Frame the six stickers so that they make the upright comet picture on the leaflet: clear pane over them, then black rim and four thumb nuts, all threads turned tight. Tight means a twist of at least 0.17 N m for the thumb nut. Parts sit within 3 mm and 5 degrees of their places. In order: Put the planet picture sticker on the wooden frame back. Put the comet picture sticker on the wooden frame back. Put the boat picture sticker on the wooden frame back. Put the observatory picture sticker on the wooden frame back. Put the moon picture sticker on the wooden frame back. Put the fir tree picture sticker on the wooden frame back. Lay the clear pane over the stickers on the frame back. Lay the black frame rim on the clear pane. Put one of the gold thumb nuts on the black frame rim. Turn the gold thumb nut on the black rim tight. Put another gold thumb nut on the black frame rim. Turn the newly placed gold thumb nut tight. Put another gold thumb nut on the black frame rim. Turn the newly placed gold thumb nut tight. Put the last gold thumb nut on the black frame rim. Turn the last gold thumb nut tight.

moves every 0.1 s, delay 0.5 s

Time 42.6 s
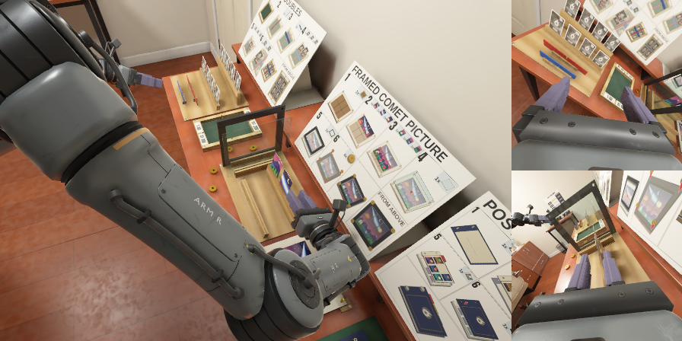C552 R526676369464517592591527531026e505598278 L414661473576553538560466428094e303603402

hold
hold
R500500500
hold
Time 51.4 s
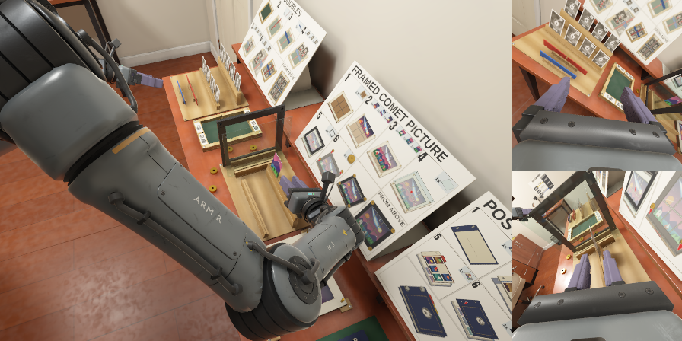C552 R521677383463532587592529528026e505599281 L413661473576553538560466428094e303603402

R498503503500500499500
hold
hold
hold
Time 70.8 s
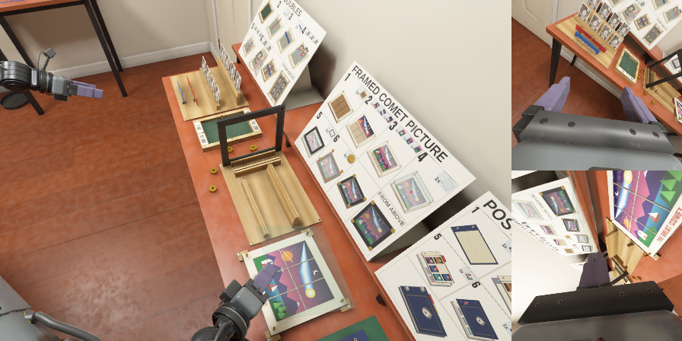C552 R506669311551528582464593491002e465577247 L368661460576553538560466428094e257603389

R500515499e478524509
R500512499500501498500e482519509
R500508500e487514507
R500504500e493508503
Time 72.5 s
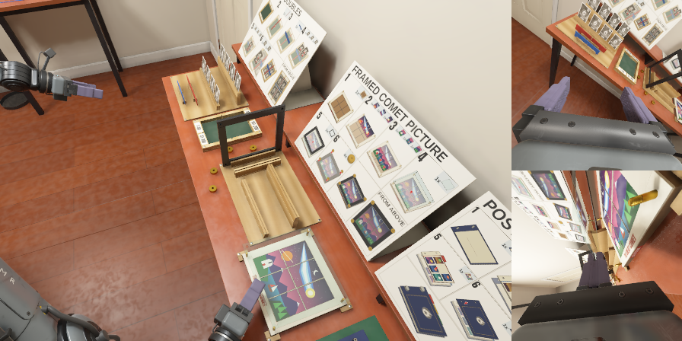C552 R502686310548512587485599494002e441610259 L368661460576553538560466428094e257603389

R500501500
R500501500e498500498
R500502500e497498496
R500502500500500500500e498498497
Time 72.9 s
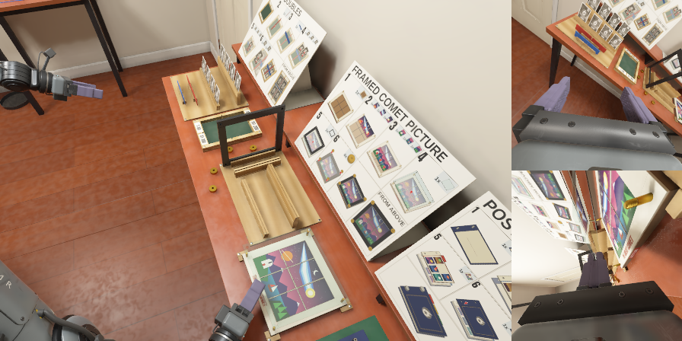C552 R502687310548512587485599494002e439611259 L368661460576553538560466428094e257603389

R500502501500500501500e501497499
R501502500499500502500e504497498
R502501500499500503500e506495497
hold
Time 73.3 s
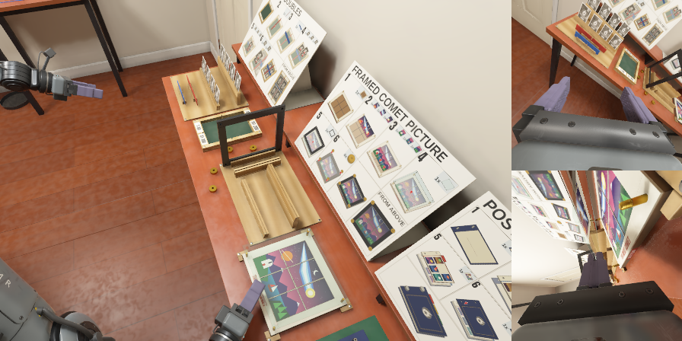C552 R502688310548512587485599494002e438611259 L368661460576553538560466428094e257603389

R501499500500500501500
hold
hold
hold
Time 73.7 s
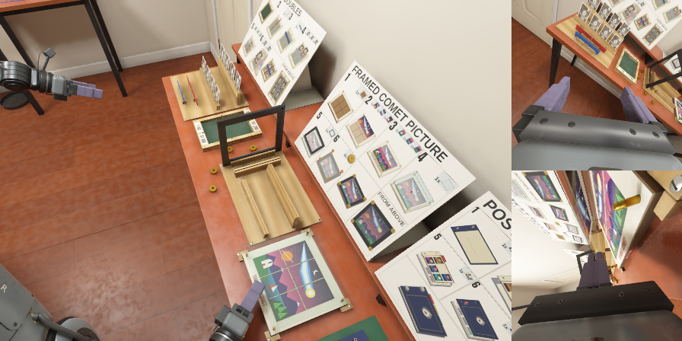C552 R502689310548515587482598493002e440610257 L368661460576553538560466428094e257603389

hold
hold
R501499501
hold
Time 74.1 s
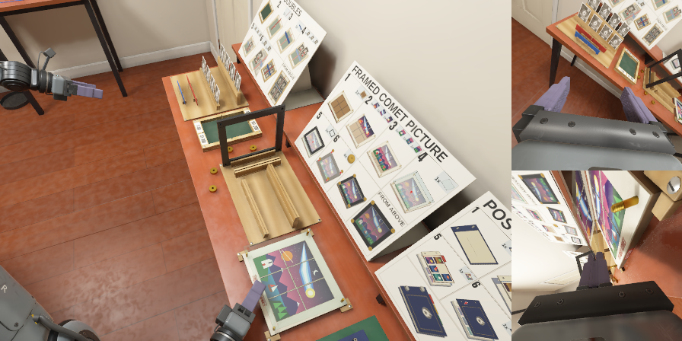C552 R502689310547516587480598493002e441609257 L368661460576553538560466428094e257603389

hold
R501499500500500500540
R501499500500500500540
R501499501500500499540
R501499501500500499540
R501499501501500500540
R500500500501500500534
hold
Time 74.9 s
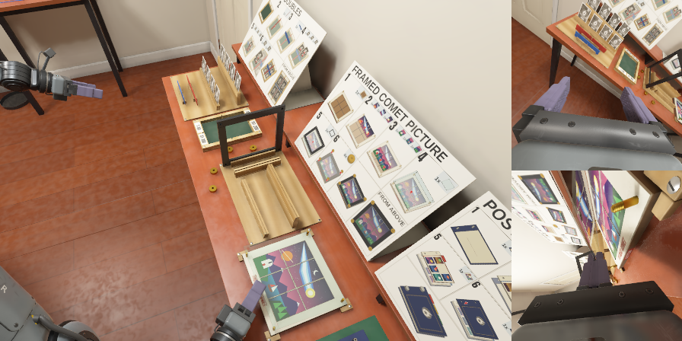C552 R502689310547517586479598492002e441608256 L368661460576553538560466428094e257603389

hold
hold
R500501500499500502500
R501503501498500504500
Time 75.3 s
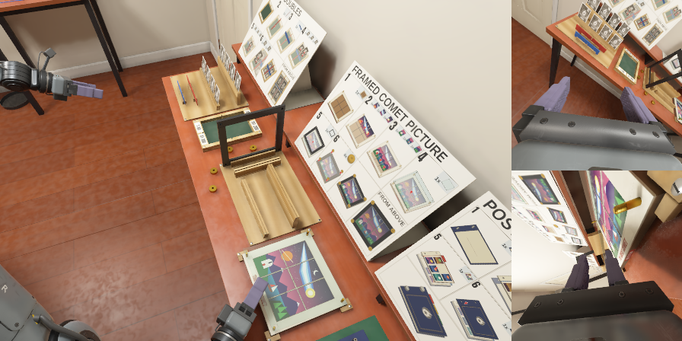C552 R503689310547516587480598493046e441609257 L368661460576553538560466428094e257603389

R502503500498500504500
R501503500499500504500
R498502499
R496501499
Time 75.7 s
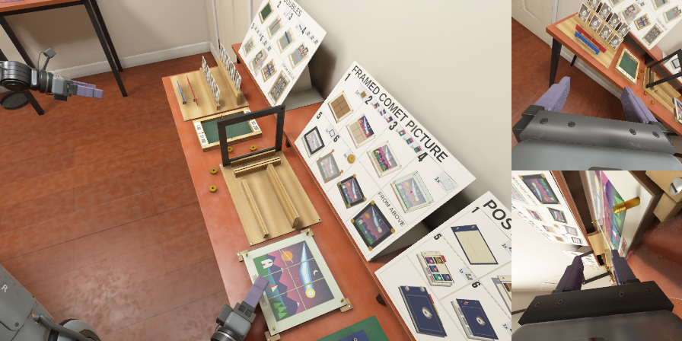C552 R502690310547517586479597493052e441608256 L367661460576553538560466428094e257603389

R493500498
R491500497
R491499496
R491497497
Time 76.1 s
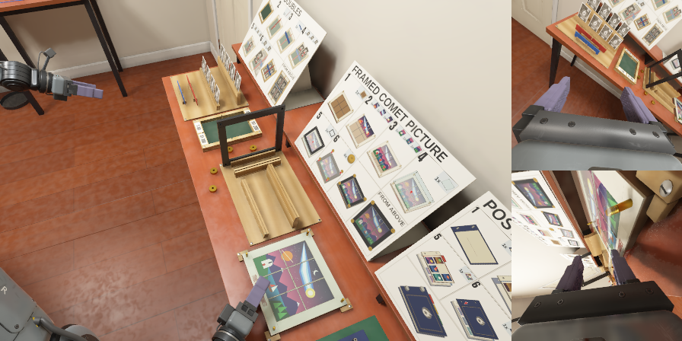C552 R503691310546521586474596491052e443606254 L368661460576553538560466428094e257603389

R492488497
R492480497
R494478496
R495482498
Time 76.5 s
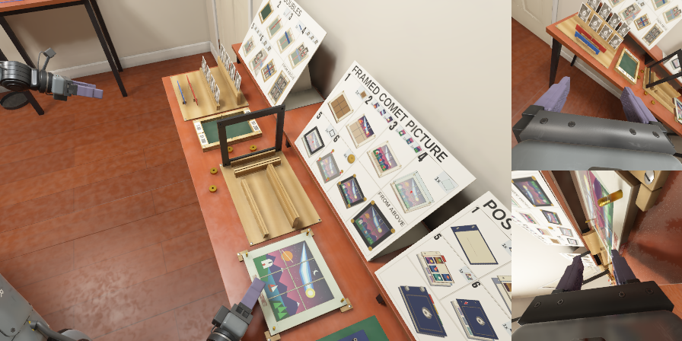C552 R499691309546521586474596491052e443605253 L368661460576553538560466428094e257603389

R497489500500499500500
hold
hold
hold
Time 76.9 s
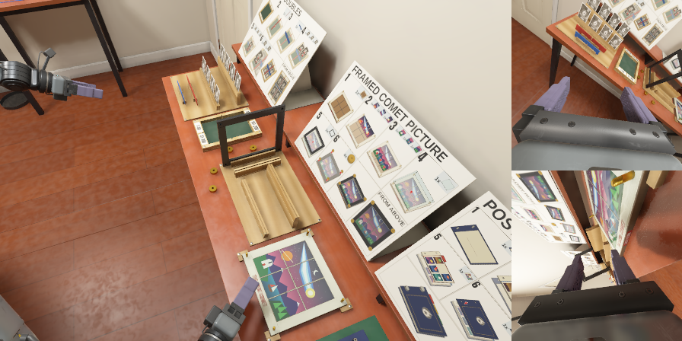C552 R496684307547521586474596491052e447596245 L368661460576553538560466428094e257603389

hold
R500496506501502503482
R500492514501505507500
R501488524502508511500
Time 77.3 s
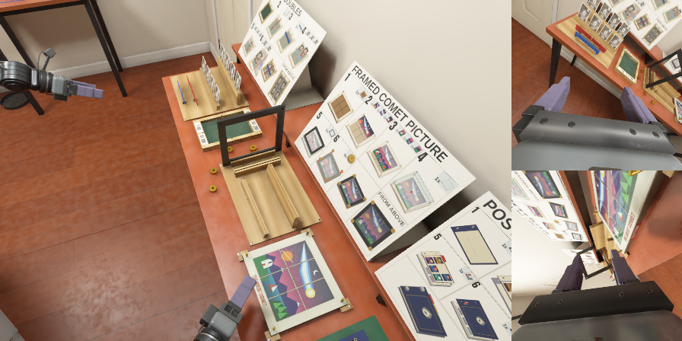C552 R495681307546521586474596490052e449593244 L368661460576553538560466428094e257603389

R501483533503511515500
R500480539504513518500
R499478542504514520500
R499477543504514521500
R498477543504514520500
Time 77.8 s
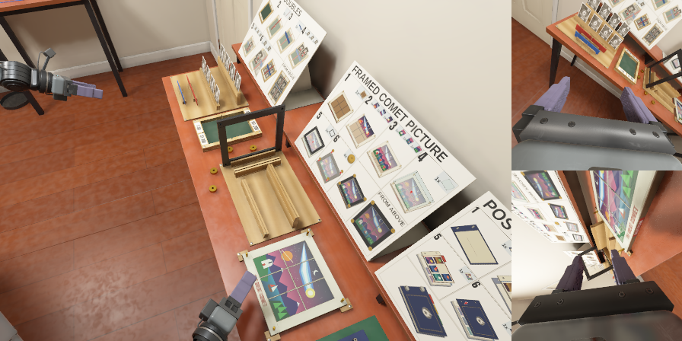C552 R495678311549524584466594493052e452588242 L368661460576553538560466428094e257603389

R498478543504514520500
R498478543504514520500e511497510
R499479541504515519500
R499481541505515518500
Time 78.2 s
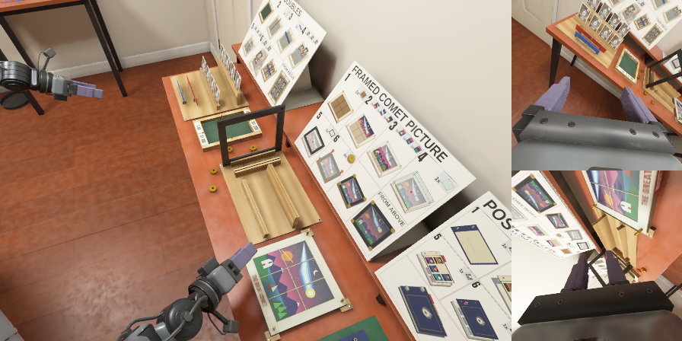C552 R495671327557532576444583506034e457581241 L368661460576553538560466428094e257603389

R498484543505517516500
R498485545505519515500
R498486546506519514500
R499486546505520513500
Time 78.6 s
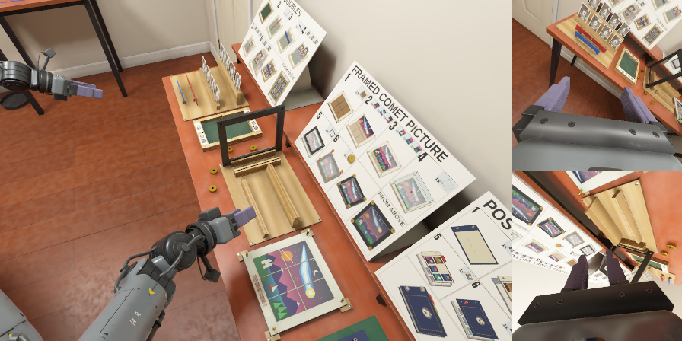C552 R494659348560548564424558528034e462579246 L368661460576553538560466428094e257603389

R498487546505521513500
R498487546506520513500
R497488545505520513500
R497489544505519512500
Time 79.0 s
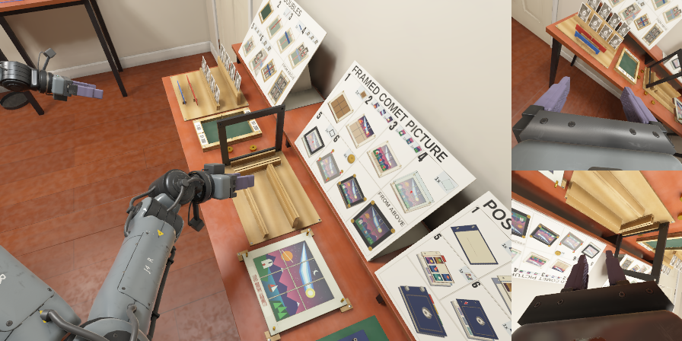C552 R493653365562557553422538550034e463588254 L368661460576553538560466428094e257603389

R498492545505517510500
R499497545504515509500
R500503544503512506500
R502509541502509504500
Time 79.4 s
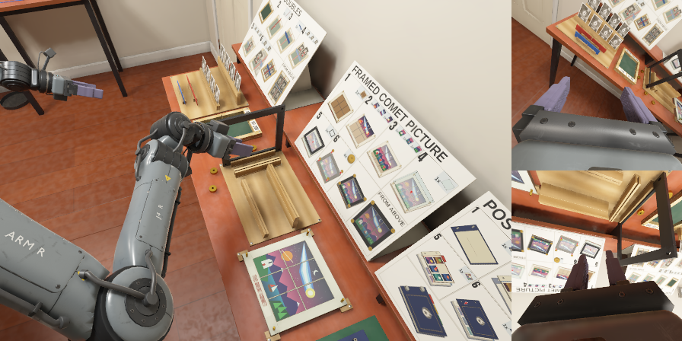C552 R492646388564568537439516577034e456608281 L368661460576553538560466428094e257603389

R506514529501505502500
R509516518500502501500
R510514509
R508511504
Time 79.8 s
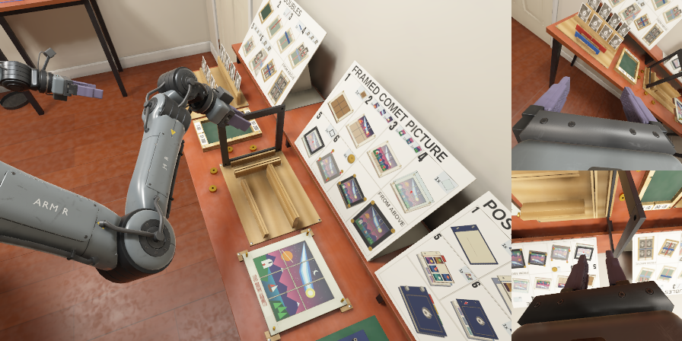C552 R491644408561575526459502591034e452611308 L368661460576553538560466428094e257603389

R506507501
R503504500
R501502501
hold
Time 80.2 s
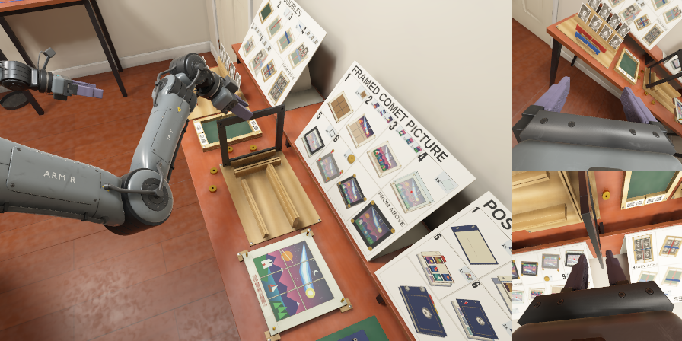C552 R494649419560577522465501594034e449610319 L368661460576553538560466428094e257603389

R500500500
hold
hold
hold
